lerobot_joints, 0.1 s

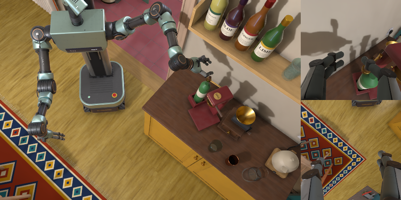R joints 58 0 58 0 -116 -90, 657 -236 840, 0 0 -100, 0 100 0, 126, tips 0 -75 146, 12 74 147, -12 74 147. L joints -8 132 83 -105 91 1, 418 725 1199, -12 84 -53, 99 11 -5, 42, tips 0 35 147, 12 -25 147, -12 -24 146. Torso joints 564. Camera 1044 303 2383, -36 6 -93, 9 100 3
{"right_j1.pos": 57.7, "right_j2.pos": -0.1, "right_j3.pos": 58.0, "right_j4.pos": -0.1, "right_j5.pos": -115.6, "right_j6.pos": -90.0, "right_grip.pos": 100, "right_thumb_x.pos": 0.0, "right_thumb_y.pos": -74.9, "right_thumb_z.pos": 145.6, "right_index_x.pos": 11.5, "right_index_y.pos": 73.6, "right_index_z.pos": 146.7, "right_middle_x.pos": -11.5, "right_middle_y.pos": 73.6, "right_middle_z.pos": 146.7, "left_j1.pos": -8.1, "left_j2.pos": 132.2, "left_j3.pos": 82.6, "left_j4.pos": -105.3, "left_j5.pos": 90.6, "left_j6.pos": 1.2, "left_grip.pos": 33, "left_thumb_x.pos": 0.0, "left_thumb_y.pos": 34.6, "left_thumb_z.pos": 146.9, "left_index_x.pos": 11.5, "left_index_y.pos": -24.9, "left_index_z.pos": 146.7, "left_middle_x.pos": -11.5, "left_middle_y.pos": -24.5, "left_middle_z.pos": 146.1, "t1.pos": 563.8}

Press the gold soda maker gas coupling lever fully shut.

{"right_j1.pos": 57.6, "right_j2.pos": -0.1, "right_j3.pos": 58.1, "right_j4.pos": -0.1, "right_j5.pos": -115.6, "right_j6.pos": -90.0, "right_grip.pos": 100, "right_thumb_x.pos": 0.0, "right_thumb_y.pos": -74.9, "right_thumb_z.pos": 145.6, "right_index_x.pos": 11.5, "right_index_y.pos": 73.6, "right_index_z.pos": 146.8, "right_middle_x.pos": -11.5, "right_middle_y.pos": 73.6, "right_middle_z.pos": 146.8, "left_j1.pos": -8.0, "left_j2.pos": 132.2, "left_j3.pos": 82.7, "left_j4.pos": -105.3, "left_j5.pos": 90.7, "left_j6.pos": 1.2, "left_grip.pos": 27, "left_thumb_x.pos": 0.0, "left_thumb_y.pos": 26.5, "left_thumb_z.pos": 146.0, "left_index_x.pos": 11.5, "left_index_y.pos": -24.9, "left_index_z.pos": 146.2, "left_middle_x.pos": -11.5, "left_middle_y.pos": -23.9, "left_middle_z.pos": 145.6, "t1.pos": 563.9}
